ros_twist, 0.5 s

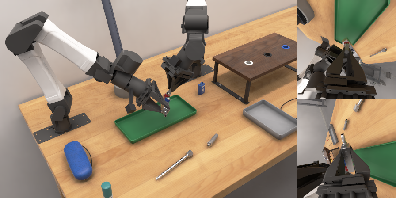R 301 -15 106, 53 64 -56, -17 -57 -81, 22. L 244 57 129, -17 -57 -80, 97 6 -25, 12. Camera 997 -481 767, -70 41 -59, 54 84 -5

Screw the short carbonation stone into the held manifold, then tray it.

right_twist: {linear: {x: 0.000, y: 0.000, z: 0.001}, angular: {x: 0.00, y: -0.01, z: 0.01}}
right_gripper: {position: 0.012}
left_twist: {linear: {x: -0.003, y: 0.001, z: 0.000}, angular: {x: -0.36, y: -1.18, z: -1.67}}
left_gripper: {position: 0.002}
